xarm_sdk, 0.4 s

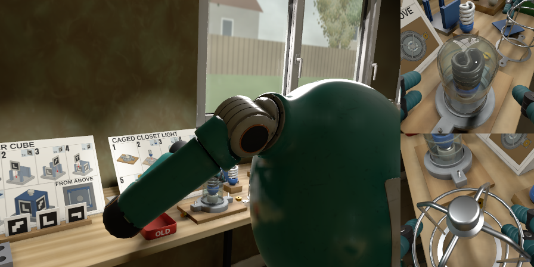R 419 -202 113, 27 69 -67, 93 -36 0, 90, tips 0 -58 146, 12 53 147, -12 46 147. L 428 52 147, 42 -70 -57, -86 -51 0, 99, tips 0 58 146, 12 -57 146, -12 -58 146. Base. Camera -456 650 512, 83 -53 -19, -53 -85 3
right.set_servo_cartesian([419.0, -202.1, 112.6, -179.9, -47.6, 68.7])
right.set_gripper_position(606)
right.move_thumb(0.0, -57.5, 145.6)
right.move_index(11.5, 53.4, 146.7)
right.move_middle(-11.5, 45.5, 146.9)
left.set_servo_cartesian([428.5, 51.7, 146.8, 179.8, -55.0, -59.1])
left.set_gripper_position(667)
left.move_thumb(0.0, 58.3, 145.8)
left.move_index(11.5, -57.4, 146.3)
left.move_middle(-11.5, -58.2, 146.2)
base.move(0.0, 0.0, 0.0)

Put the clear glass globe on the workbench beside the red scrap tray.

right.set_servo_cartesian([419.0, -202.2, 98.6, -179.9, -47.4, 68.6])
right.set_gripper_position(506)
right.move_thumb(0.0, -44.2, 146.6)
right.move_index(11.5, 37.4, 146.8)
right.move_middle(-11.5, 39.2, 147.1)
left.set_servo_cartesian([445.7, 22.5, 132.1, 179.9, -55.0, -59.1])
left.set_gripper_position(666)
left.move_thumb(0.0, 59.0, 145.9)
left.move_index(11.5, -57.6, 146.3)
left.move_middle(-11.5, -57.8, 146.3)
base.move(0.0, 0.1, 0.0)
